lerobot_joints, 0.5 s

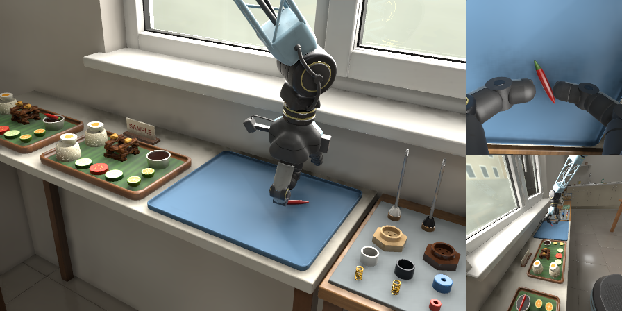R joints 36 59 0 82 14 37 -50, 722 -426 836, 12 9 -99, 99 5 12, 18, tips 0 -22 157, 30 123 159, 0 20 161, -30 122 159. Torso joints 585. Camera -68 -688 1336, 80 39 -45, 45 -89 2
{"j1.pos": 35.6, "j2.pos": 59.4, "j3.pos": -0.2, "j4.pos": 81.7, "j5.pos": 14.0, "j6.pos": 37.4, "j7.pos": -49.9, "grip.pos": 12, "thumb_x.pos": 0.0, "thumb_y.pos": -21.7, "thumb_z.pos": 157.5, "index_x.pos": 30.3, "index_y.pos": 122.8, "index_z.pos": 158.8, "middle_x.pos": 0.0, "middle_y.pos": 19.6, "middle_z.pos": 160.6, "ring_x.pos": -30.3, "ring_y.pos": 122.1, "ring_z.pos": 159.3, "t1.pos": 584.6}

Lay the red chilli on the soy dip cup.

{"j1.pos": 37.5, "j2.pos": 60.2, "j3.pos": 0.7, "j4.pos": 80.6, "j5.pos": 17.3, "j6.pos": 39.2, "j7.pos": -46.7, "grip.pos": 12, "thumb_x.pos": 0.0, "thumb_y.pos": -21.7, "thumb_z.pos": 157.5, "index_x.pos": 30.3, "index_y.pos": 125.4, "index_z.pos": 156.6, "middle_x.pos": 0.0, "middle_y.pos": 18.9, "middle_z.pos": 160.5, "ring_x.pos": -30.3, "ring_y.pos": 125.3, "ring_z.pos": 156.2, "t1.pos": 584.6}
